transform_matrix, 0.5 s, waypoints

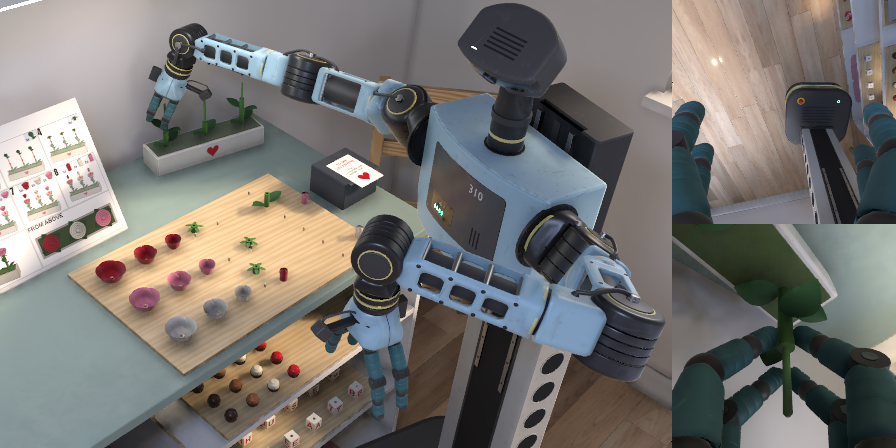R 376 -802 927, 29 -19 -94, 57 82 1, 8, tips 19 -11 131, 19 13 131, -19 7 131, -19 -7 131. L 447 233 1110, 0 0 -100, 0 -100 0, 112, tips 19 66 131, 19 -66 131, -19 -66 131, -19 66 131. Base. Camera 960 917 2012, -43 -67 -61, -87 49 8
right matrix: -0.770 0.566 0.294 0.376 0.534 0.824 -0.188 -0.802 -0.349 0.012 -0.937 0.927; gripper: 0.008; thumb: 0.019 -0.011 0.131; index: 0.019 0.013 0.131; middle: -0.019 0.007 0.131; ring: -0.019 -0.007 0.131
left matrix: 1.000 0.000 -0.003 0.447 0.000 -1.000 0.001 0.233 -0.003 -0.001 -1.000 1.110; gripper: 0.112; thumb: 0.019 0.066 0.131; index: 0.019 -0.066 0.131; middle: -0.019 -0.066 0.131; ring: -0.019 0.066 0.131
base: 0.000 0.000 0.000

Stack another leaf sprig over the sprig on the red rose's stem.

right matrix: -0.770 0.566 0.294 0.376 0.534 0.824 -0.188 -0.802 -0.349 0.012 -0.937 0.928; gripper: 0.016; thumb: 0.019 -0.015 0.131; index: 0.019 0.019 0.131; middle: -0.019 0.011 0.131; ring: -0.019 -0.011 0.131
left matrix: 1.000 0.000 -0.003 0.447 0.000 -1.000 -0.001 0.233 -0.003 0.001 -1.000 1.110
